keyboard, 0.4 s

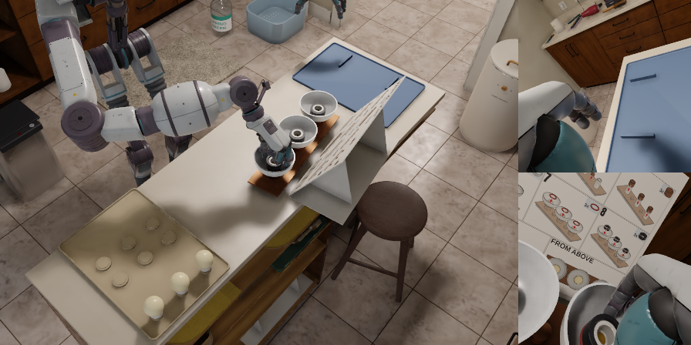R 47 1176 1005, -2 100 0, 72 1 -69, 34, tips 22 21 153, 22 97 155, 9 55 79. L 223 1072 1638, 0 100 0, -99 0 14, 119, tips 22 22 148, 30 -138 149, 6 -138 150. Camera 1267, 0 78 63, 100 0 0

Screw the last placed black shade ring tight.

R> w1 q36 l1 middle 0 -1 11
